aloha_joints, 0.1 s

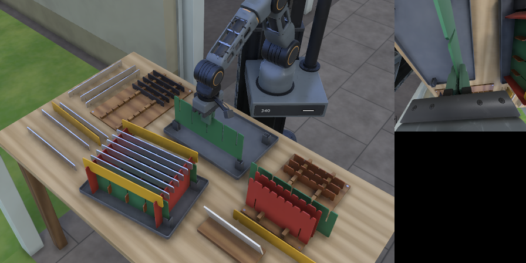R joints 40 19 99 0 61 -89, 404 -291 959, 0 0 -100, 75 -66 0, 3. Torso joints 429. Base. Camera 1446 -340 1952, -70 1 -71, 1 100 0
[0.702, 0.338, 1.734, -0.003, 1.071, -1.548, 0.03, 0.429, 0.000, 0.000, 0.000]

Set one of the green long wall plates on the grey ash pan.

[0.701, 0.344, 1.752, -0.004, 1.048, -1.547, 0.00, 0.430, 0.000, 0.000, 0.000]
